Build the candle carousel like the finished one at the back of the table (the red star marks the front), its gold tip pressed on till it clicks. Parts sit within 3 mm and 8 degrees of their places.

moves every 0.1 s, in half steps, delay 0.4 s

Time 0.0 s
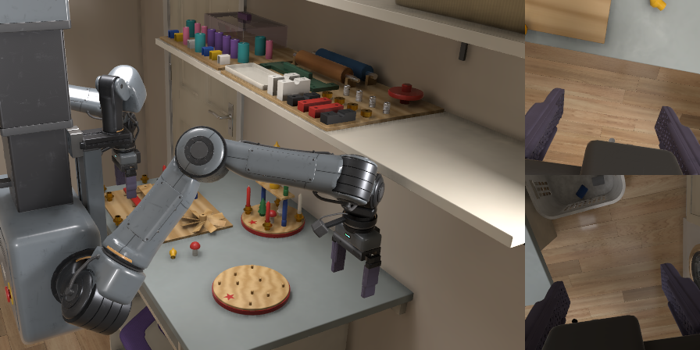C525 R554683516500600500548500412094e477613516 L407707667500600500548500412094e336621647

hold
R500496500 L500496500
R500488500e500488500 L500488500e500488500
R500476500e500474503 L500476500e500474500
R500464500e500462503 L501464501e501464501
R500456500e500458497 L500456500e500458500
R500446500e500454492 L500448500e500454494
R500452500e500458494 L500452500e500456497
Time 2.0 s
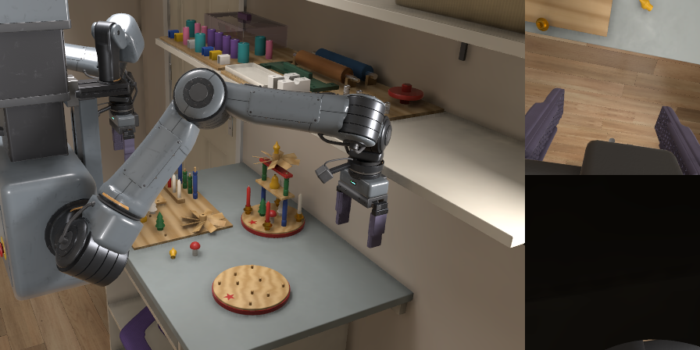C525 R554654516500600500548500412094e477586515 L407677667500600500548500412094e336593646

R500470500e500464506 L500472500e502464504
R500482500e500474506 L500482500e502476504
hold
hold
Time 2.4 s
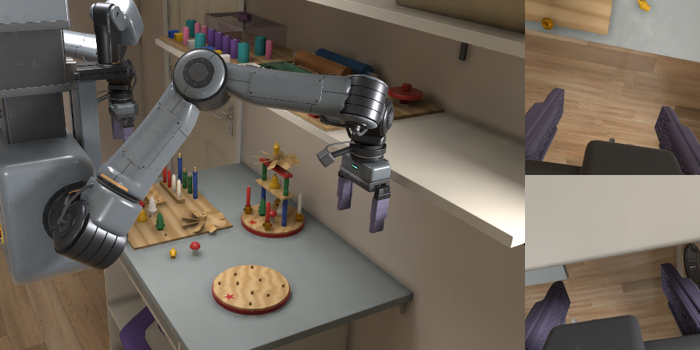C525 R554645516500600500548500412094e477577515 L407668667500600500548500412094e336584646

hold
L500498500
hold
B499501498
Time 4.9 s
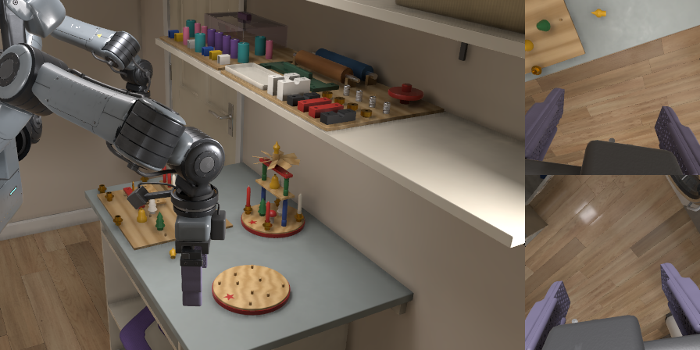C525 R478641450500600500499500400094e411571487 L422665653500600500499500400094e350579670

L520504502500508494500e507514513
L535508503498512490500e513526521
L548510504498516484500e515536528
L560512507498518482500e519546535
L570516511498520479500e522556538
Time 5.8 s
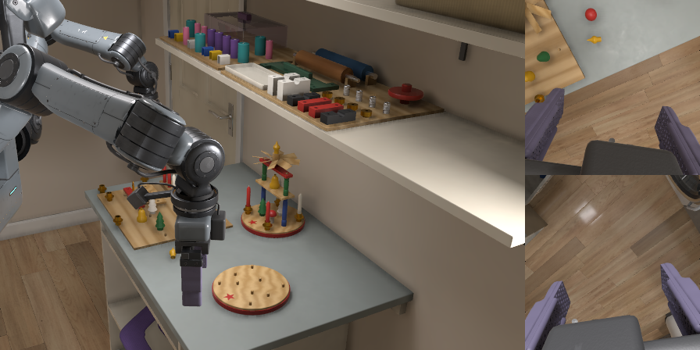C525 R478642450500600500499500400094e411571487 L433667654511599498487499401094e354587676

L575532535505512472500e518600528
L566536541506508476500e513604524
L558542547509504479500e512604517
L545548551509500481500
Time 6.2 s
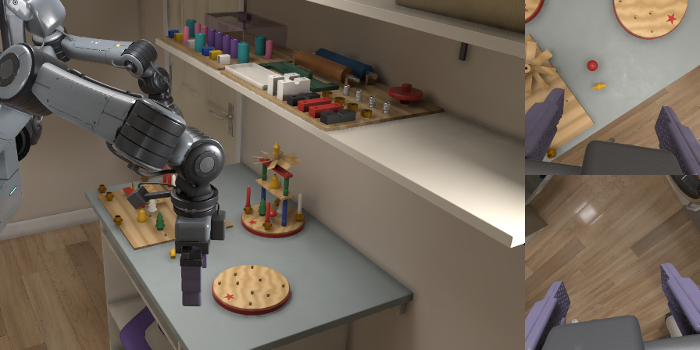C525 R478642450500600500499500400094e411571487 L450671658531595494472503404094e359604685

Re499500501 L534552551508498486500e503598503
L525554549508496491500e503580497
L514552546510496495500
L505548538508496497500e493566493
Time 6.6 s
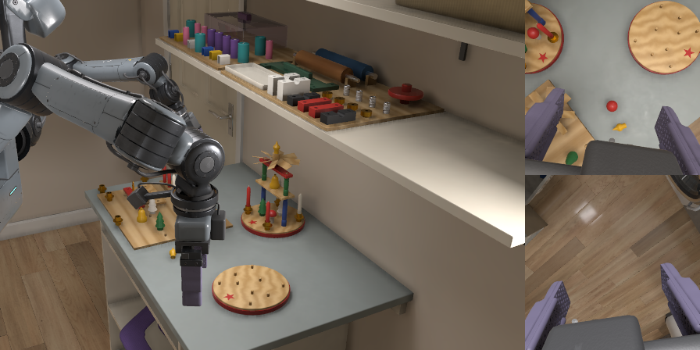C525 R478641450500600500499500400094e411571487 L465679667548588496467513407094e362625690

L499542533507494498500e494558492
L499534524e496540493
L500520514503498500500e496522496
L499510507e500512497
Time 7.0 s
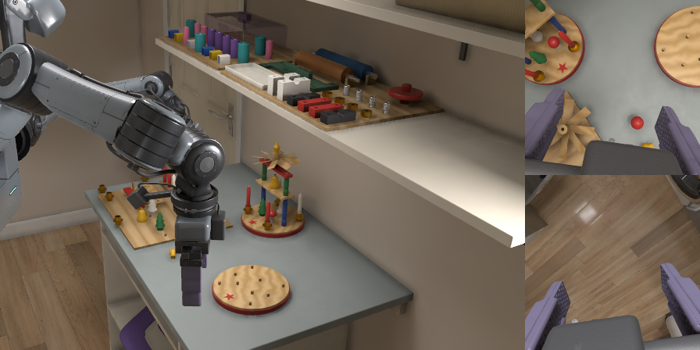C525 R478642450500600500499500400094e411571487 L471691678554584502470521407094e363644690

Le501506499
hold
hold
hold
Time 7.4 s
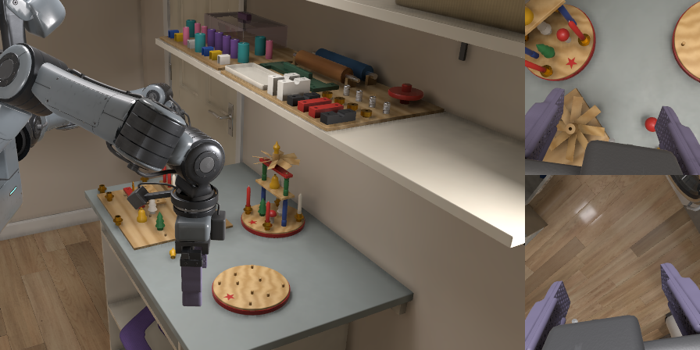C525 R478642450500600500499500400094e410571487 L470699684554584506473525407094e362653688

L501500499
L507498498501500496500
L515496495501500490500
L527496492502500486500
L539490490504500482500e503538489
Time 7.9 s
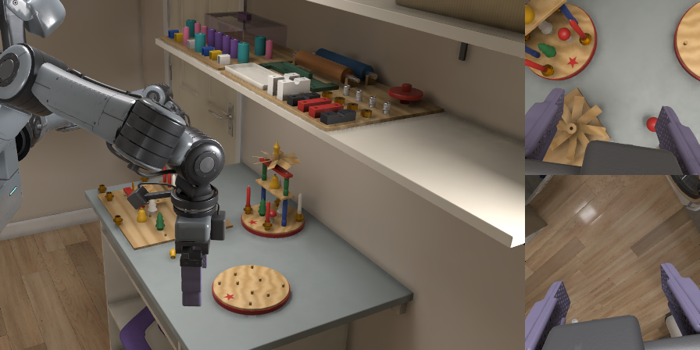C525 R478642450500600500499500400094e410571487 L470699684554584507473525407094e362654688

L545486490504500476500e504554482
L548482490505496472500e499562477
L548476493506492470500e501566473
L548470499505488469500e502572466
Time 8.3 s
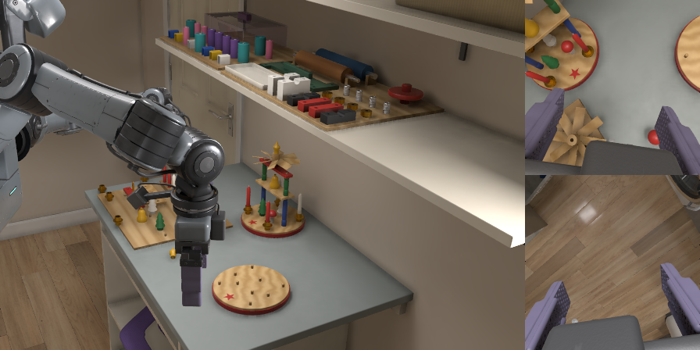C525 R478642450500600500499500400094e410571487 L475698683561579508475529408094e361657687

L540470507505482469500e500578456
L529472513503476470500e501582449
L516476518499470475500e503582442
L502484524497466480500e505580433
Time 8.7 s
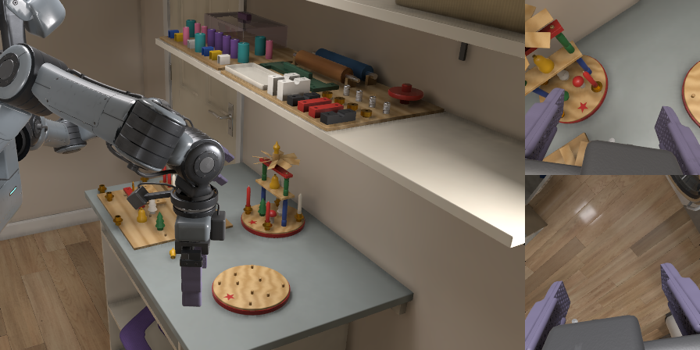C525 R478642450500600500499500400094e410571487 L486693681576564514486536408094e362670683

L488496527494464486500e506576426
L474522530489462497500e509570423
L463548531483462506500e511564419
L455570524479466513500e510556416
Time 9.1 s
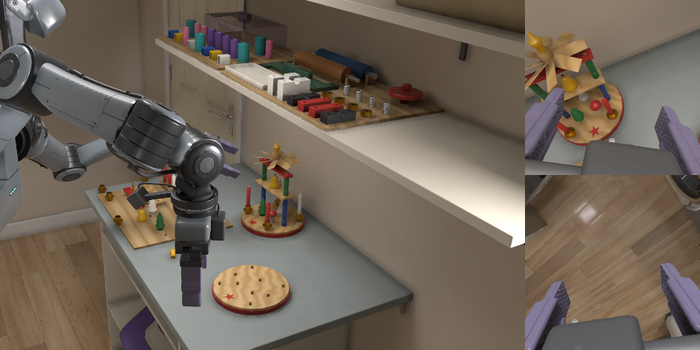C525 R478642450500600500499500400094e411571487 L491688685583548530512538408094e363687672

L451584508475470518500e510548416
L449590493471474522500e511540419
L450592477470478523500e511532425
L454586464470484523500e509526429
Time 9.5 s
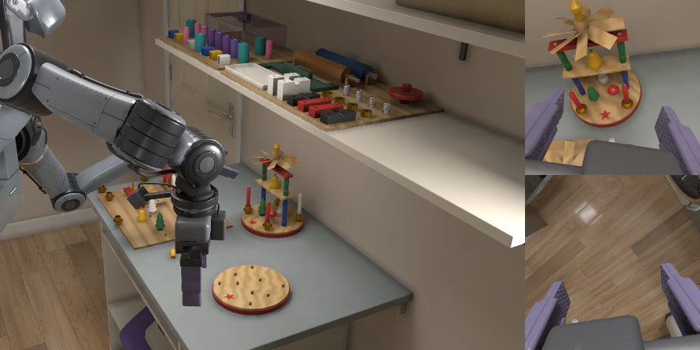C525 R478642450500600500499500400094e410571487 L484695691571552547537528412094e366703654

L458580454469490521500
L462570450471492519500
L468558453474494516500
L475544457479498513500
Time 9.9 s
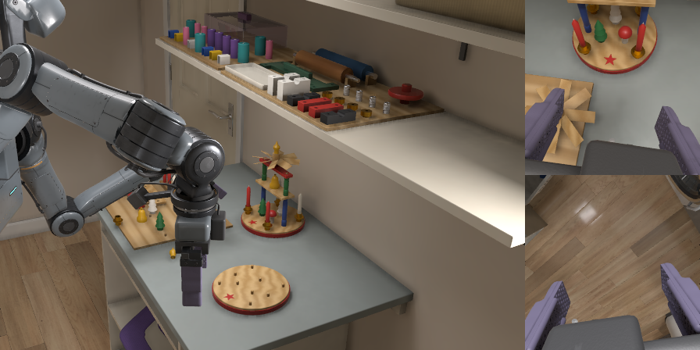C525 R478642450500600500499500400094e411571487 L473714688553573544550516415094e368713635

L481534465483500509500
L488520478489500506500
L497510489e497500497
L500502497499500501500e495500506
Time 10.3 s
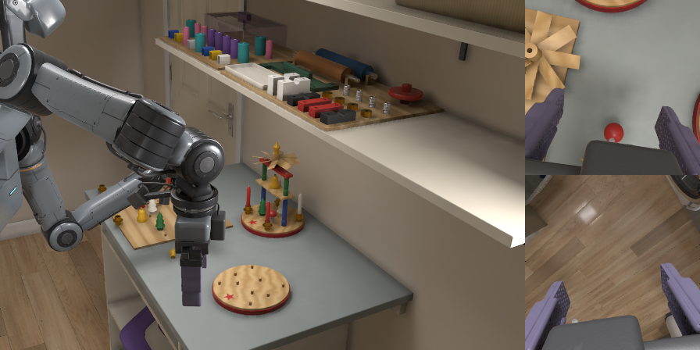C525 R478642450500600500499500400094e410571487 L466728679541586531552505415094e371716621

hold
hold
hold
hold
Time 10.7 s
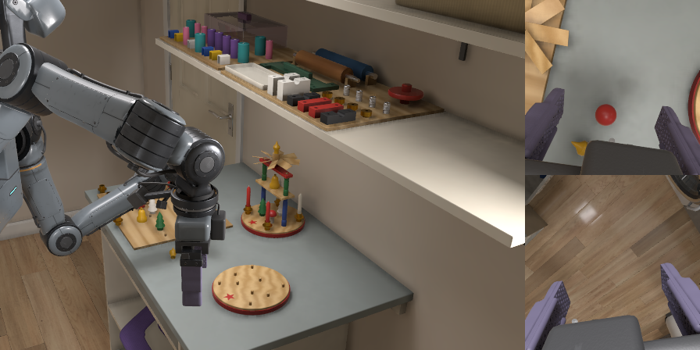C525 R478641450500600500499500400094e410571487 L463733673537590523552500415094e371717616

L494510497500500500460
L491520495500500500460
L487530490500500500460
L486536492
L486530492
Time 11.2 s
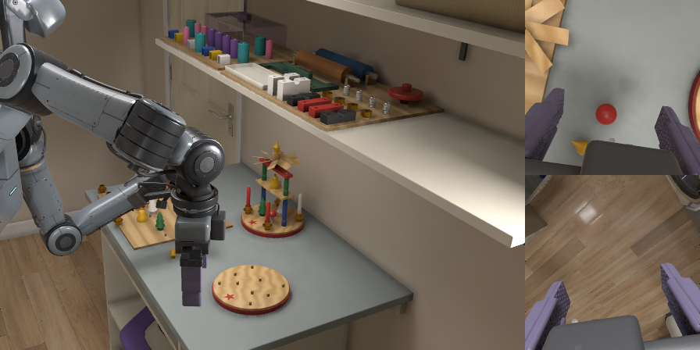C525 R478642450500600500499500400094e411571487 L463733673537590523552500415094e371717616

L490520493500500500469
L496510496
hold
hold
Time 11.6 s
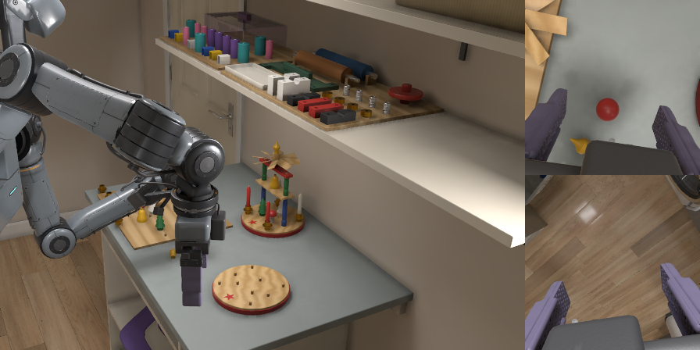C525 R478642450500600500499500400094e411571487 L461739671537590523552500415082e367718614

L499514499
L497532500
L497548500
L500554500
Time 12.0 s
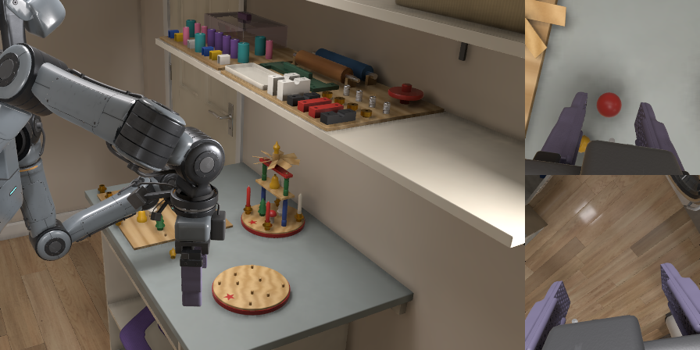C525 R478642450500600500499500400094e411571487 L459742670537590523552500415051e365718612

L504550501
L506542503
L504530501
L501520501
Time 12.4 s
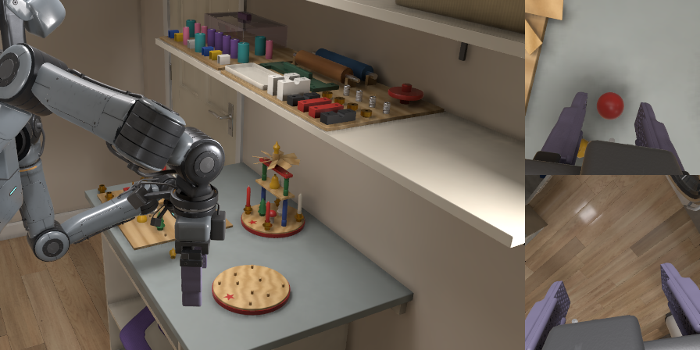C525 R478642450500600500499500400094e410571487 L459748670537590523552500415051e364719611

L500512500
hold
hold
L500500500500500500479
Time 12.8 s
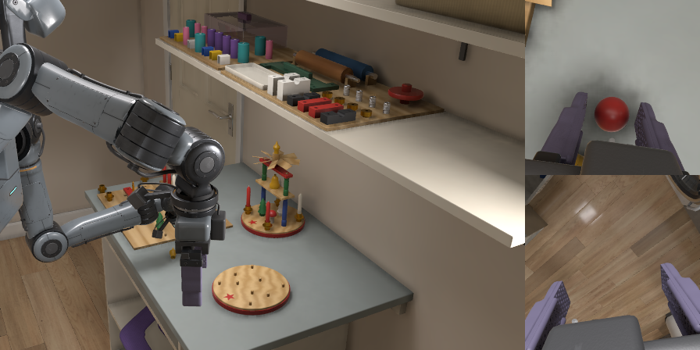C525 R478642450500600500499500400094e411571487 L460757671537590523552500415051e363719611

hold
hold
hold
hold
hold
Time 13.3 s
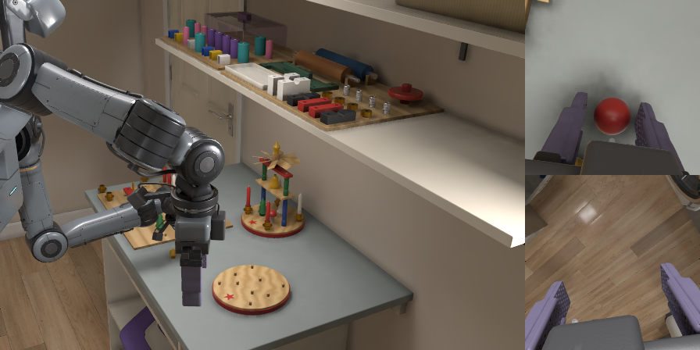C525 R478642450500600500499500400094e411571487 L460759671537590523552500415051e363719610

L500498500500500500496
hold
hold
hold
L501482501
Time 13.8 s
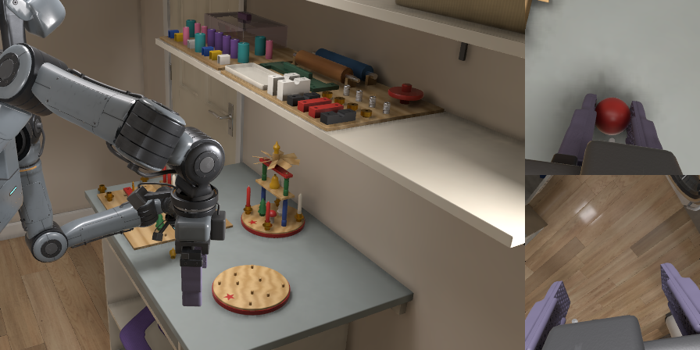C525 R478642450500600500499500400094e411571487 L460759671537590523552500415033e363719610

L501464499
L511456488499502499500
L522454474499504499500
L538458451499510499500
L553466432500516500500
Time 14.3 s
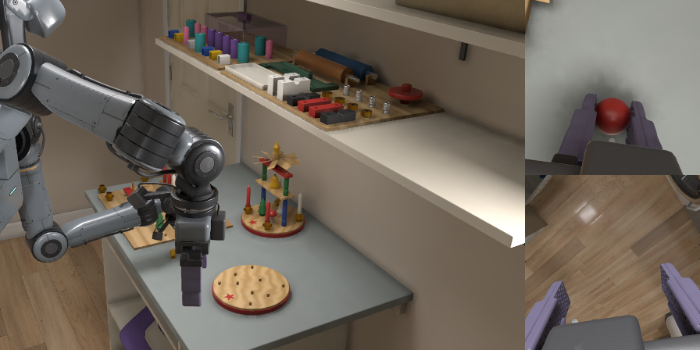C525 R478642450500600500499500400094e411571487 L460759671537590523552500415033e363719611

L563474419500520500500
L564480418500522500500
L564486415499524501500
L566488413500526500500
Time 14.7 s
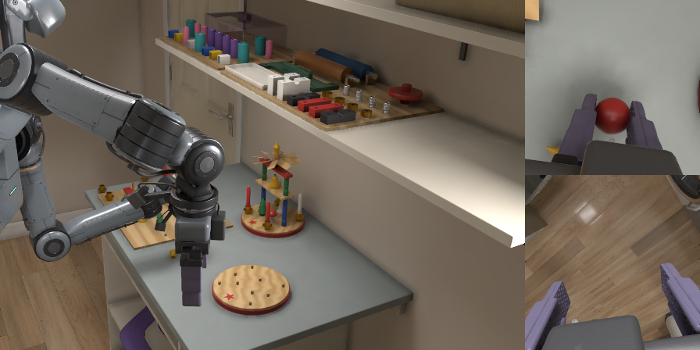C525 R478642450500600500499500400094e411571487 L465748665539590521549499413033e366718611

L567490415500526500500
L566492416500524500500
L566496416503524500500
L563502416503524500500
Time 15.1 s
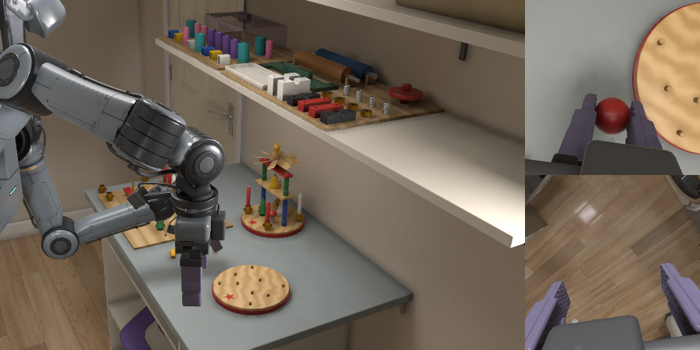C525 R478642450500600500499500400094e411571487 L479743646541590514534499406033e373717613

L557508425500518500500
L552512433499512499500
L537514449499508499500
L522514468497504500500
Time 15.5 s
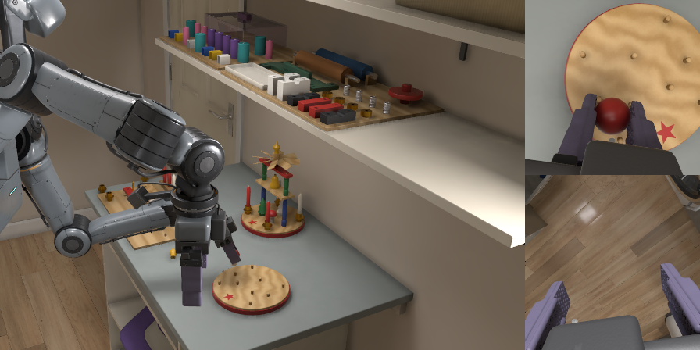C525 R478642450500600500499500400094e411571487 L494741627543590507515501401033e383714611

L511508486
hold
hold
hold
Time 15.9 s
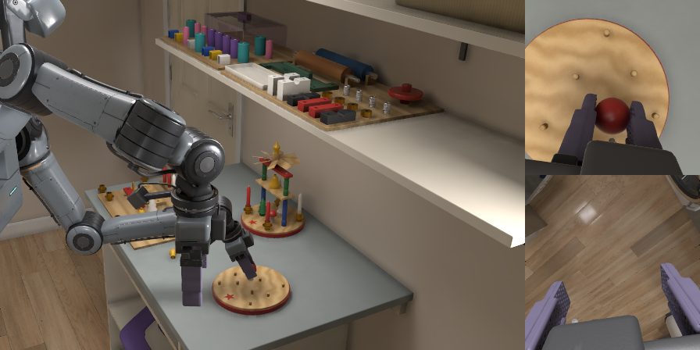C525 R478642450500600500499500400094e411571487 L505744613543590503505501400033e392711608

hold
L497516500501500499500
L496530499
L496528499500500497500
L500518500
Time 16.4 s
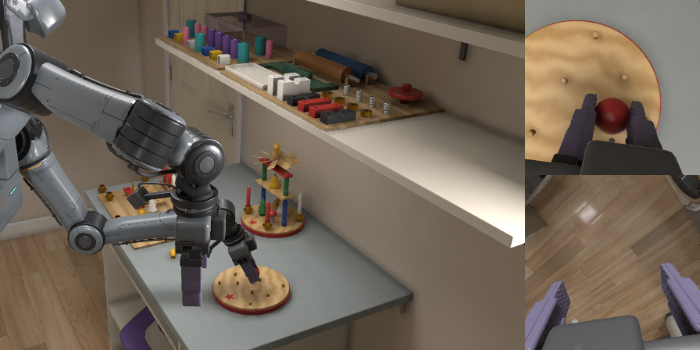C525 R478642450500600500499500400094e411571487 L506745611543590502504500400033e393710607

L500516500
L500514500
L500514500
L500512500
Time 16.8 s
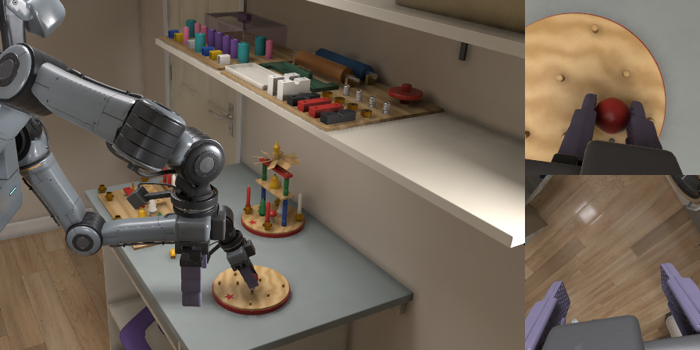C525 R478642450500600500499500400094e410571487 L506749611544590502504500400033e391711608

L500508500
hold
hold
L500502500500500500513
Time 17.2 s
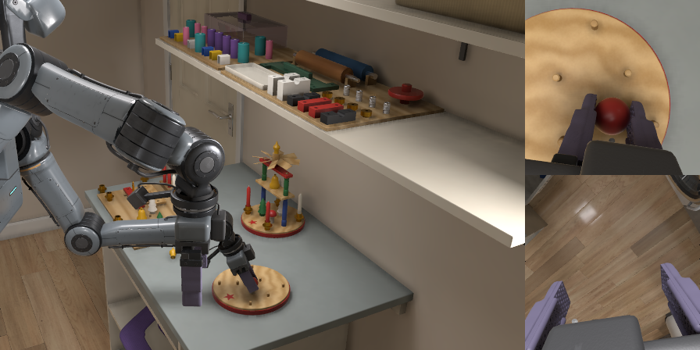C525 R478642450500600500499500400094e410571487 L506753611545590502504500400033e391711608

hold
hold
hold
hold
hold
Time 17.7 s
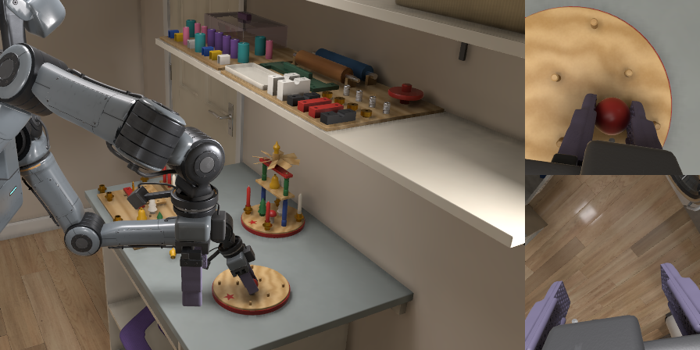C525 R478642450500600500499500400094e411571487 L506753611545590502504500400033e391711608

L500488500
L500468500
L499452501500500500497
L495444506
L479446525501498501500
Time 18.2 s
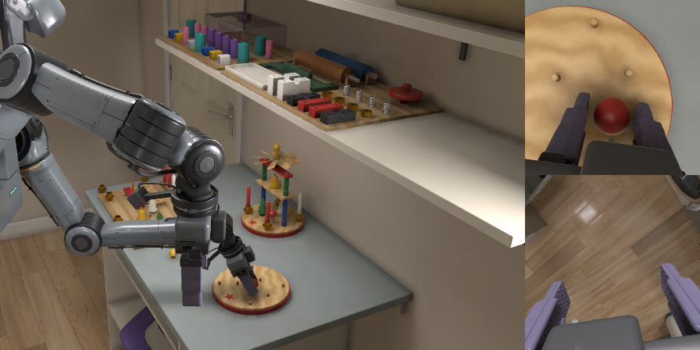C525 R478642450500600500499500400094e411571487 L506754611544590502504500400046e391711608

L459458549503494500500
L442472569501488501500
L434482578499482501500
L431486581497478500500
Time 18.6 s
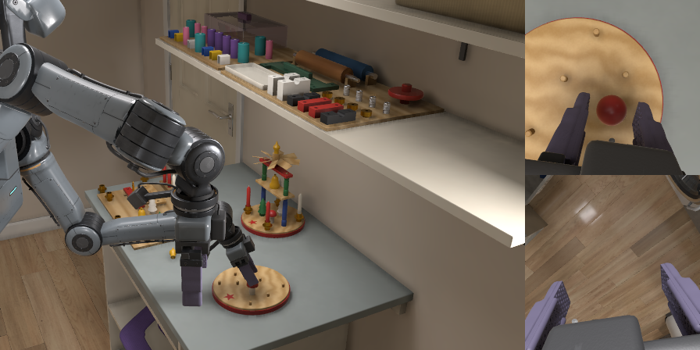C525 R478642450500600500499500400094e411571487 L505744611545589502504500400046e391711608

L430492583497474500500
L429496584497472500500
L430496585497472500500
L429496584499472499500
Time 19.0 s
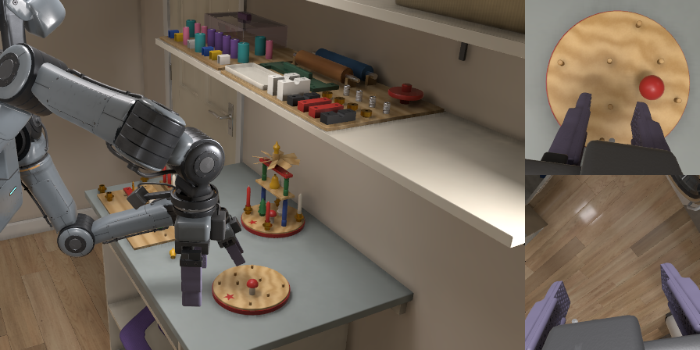C525 R478642450500600500499500400094e410571487 L494737625544590506513501401043e383714610

L429496584500472500500
L429498584499472501500
L430496585497472500500
L429496584500472500500
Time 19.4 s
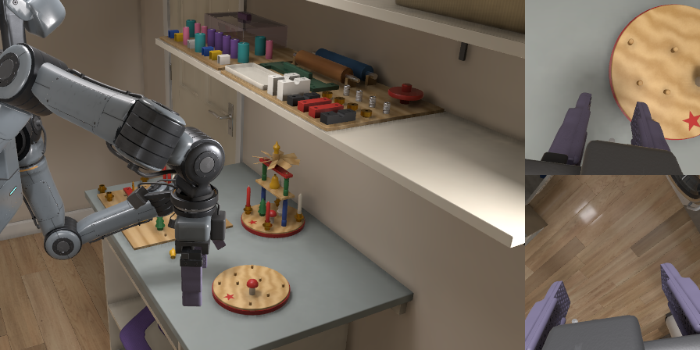C525 R478642450500600500499500400094e410571487 L478735644542590513533498406043e373717612

L429496584500472500500
L427498585500472500500
L429500584500470500500
L427502585500472500500
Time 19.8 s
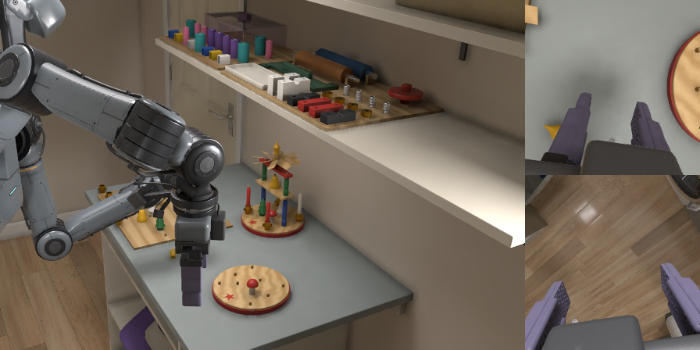C525 R478642450500600500499500400094e411571487 L464735660539590520550497413043e366718612

L427506585501474501500
L433512577502480504500
L438516571502486504500
L451516558503490503500
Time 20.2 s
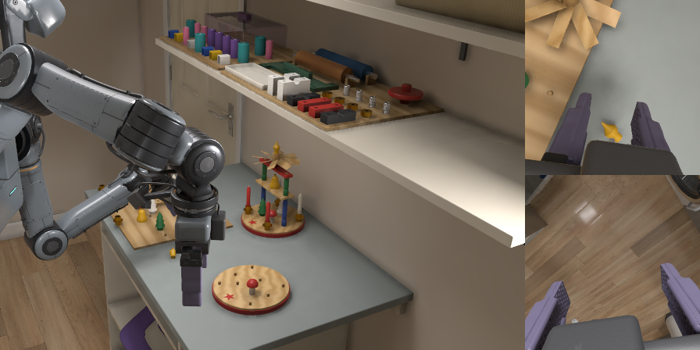C525 R478642450500600500499500400094e411571487 L445734682534590528570496428043e362719613

L466516539504496504500
L479512522
L492506509
hold
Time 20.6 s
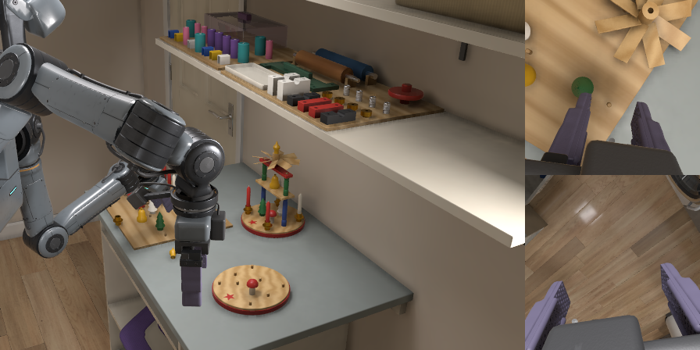C525 R478642450500600500499500400094e411571487 L432736697528590533579497439043e361719615

hold
L503514503
L503530506
L503544506
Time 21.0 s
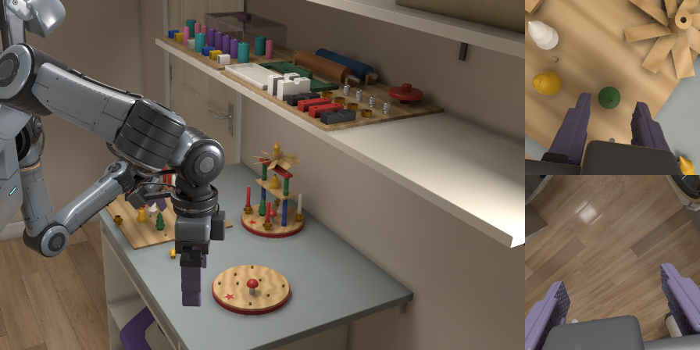C525 R478642450500600500499500400094e411571487 L425739705525590535581500441043e361719616

L504552507
L506550505
L504542504
L502530504
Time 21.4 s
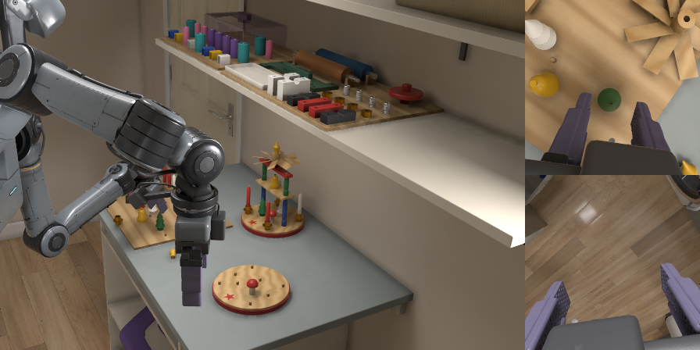C525 R478642450500600500499500400094e411571487 L425742706525590535581500442043e361719615

L500520503
L500510500
hold
L500500500
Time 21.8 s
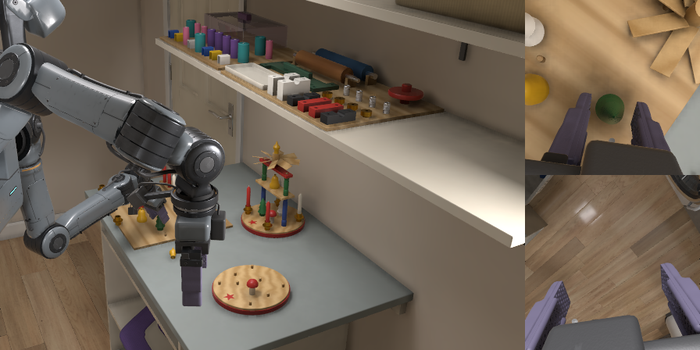C525 R478642450500600500499500400094e411571487 L426753707525590535581500441043e362719614

L500500500500500500481
hold
hold
hold
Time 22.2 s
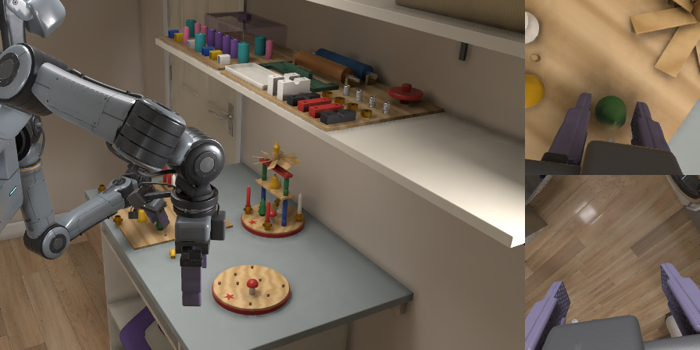C525 R478642450500600500499500400094e411571487 L426756707525590535581500441043e362719613

hold
hold
L500500500500500500496
hold
hold
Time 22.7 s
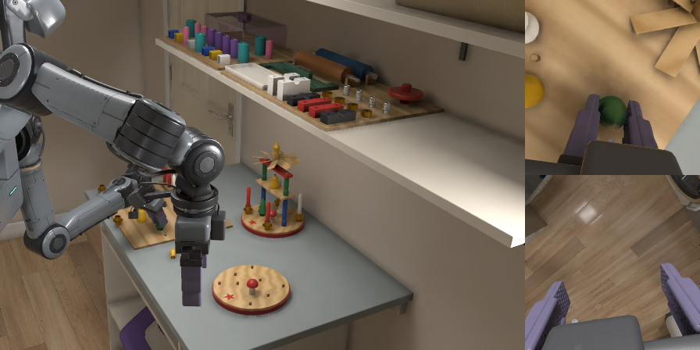C525 R478642450500600500499500400094e411571487 L426756707525590535581500441027e362719613

L500484500
L501466499
L508456491499500499500
L519456477499502499500
L540462452499508499500
L555472433497514497500
L563480422497520497500
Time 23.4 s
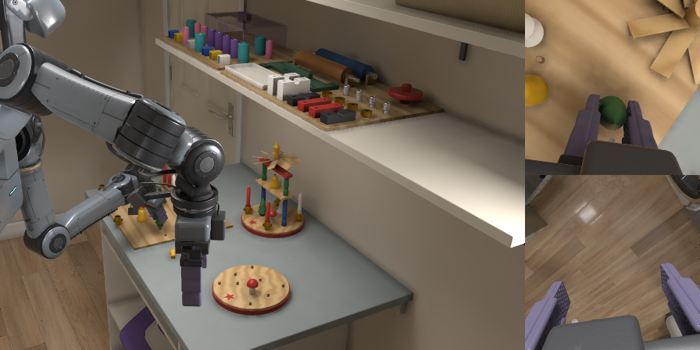C525 R478642450500600500499500400094e411571487 L427751707525590535581500442027e362719614

L567486418500524500500
L567492418501526501500
L566494419500528500500
L567496418500528500500
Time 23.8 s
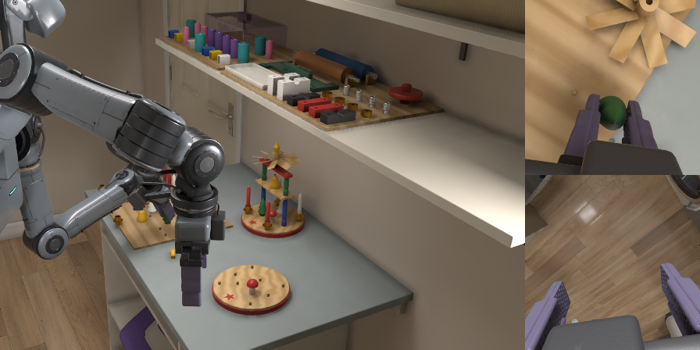C525 R478642450500600500499500400094e411571487 L436743695530590532576498435027e361719614

L567496418500528500500
L566496419500528500500
L567496418500528500500
L567496418503528500500
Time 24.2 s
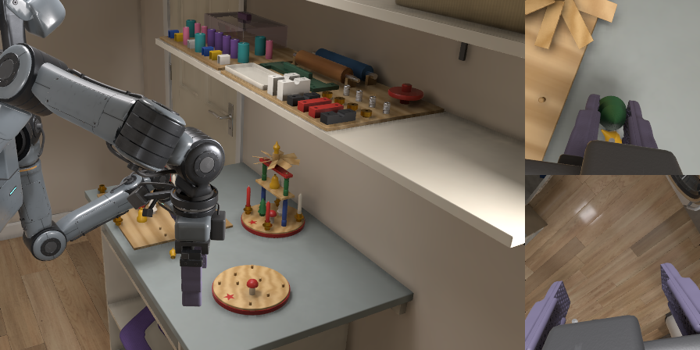C525 R478642450500600500499500400094e411571487 L451741677535590526562499421027e361719612

L566498419503528500500
L564498418501528501500
L566500416501528501500
L566504419501526499500
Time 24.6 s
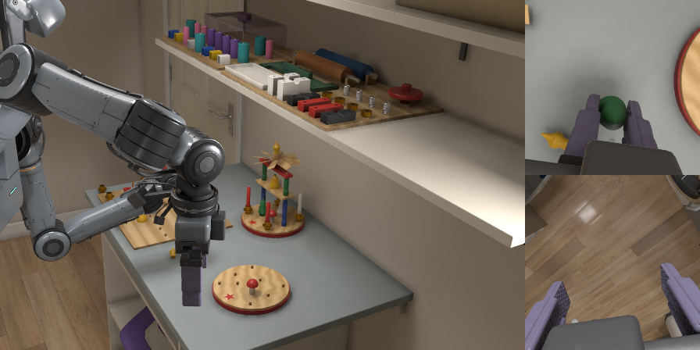C525 R478642450500600500499500400094e411571487 L466741658539590519544500410027e365718612

L564508420500522500500
L556514426500516500500
L549516436499512499500
L534518455496506499500
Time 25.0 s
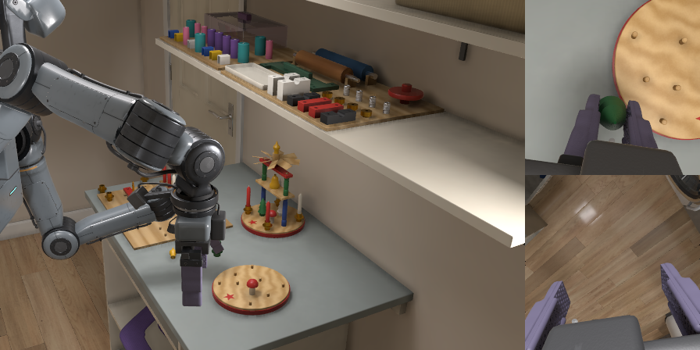C525 R478642450500600500499500400094e411571487 L481741640542590512523502403027e372717612

L523514470
L511508486
L503502497500502500500
hold
